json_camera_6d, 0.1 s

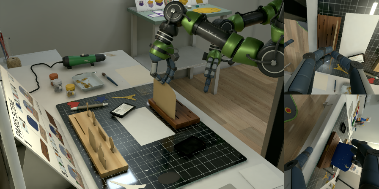R 262 -52 1225, -32 85 -43, -8 -47 -88, 100, tips 0 -59 146, 12 58 147, -12 58 147. L 80 -54 1108, 12 84 53, -86 35 -37, 0, tips 0 8 145, 12 -6 147, -12 -7 146. Base. Camera 634, 0 -88 -47
{"right": {"position": [0.262, -0.052, 1.225], "rotation": [0.946, 0.245, -0.214, -0.077, -0.470, -0.879], "gripper": 0.100, "thumb": [0.000, -0.059, 0.146], "index": [0.012, 0.058, 0.147], "middle": [-0.012, 0.058, 0.147]}, "left": {"position": [0.080, -0.054, 1.108], "rotation": [0.496, 0.408, -0.767, -0.860, 0.354, -0.368], "gripper": 0.000, "thumb": [0.000, 0.008, 0.145], "index": [0.012, -0.006, 0.147], "middle": [-0.012, -0.007, 0.146]}, "base": [0.000, 0.000, 0.000]}

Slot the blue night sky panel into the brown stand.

{"right": {"position": [0.262, -0.052, 1.225], "rotation": [0.946, 0.246, -0.213, -0.076, -0.469, -0.880], "gripper": 0.100, "thumb": [0.000, -0.059, 0.146], "index": [0.012, 0.058, 0.146], "middle": [-0.012, 0.058, 0.147]}, "left": {"position": [0.081, -0.050, 1.111], "rotation": [0.495, 0.408, -0.767, -0.860, 0.354, -0.368], "gripper": 0.000, "thumb": [0.000, -0.001, 0.141], "index": [0.012, 0.004, 0.143], "middle": [-0.012, 0.001, 0.142]}, "base": [0.000, 0.000, 0.000]}
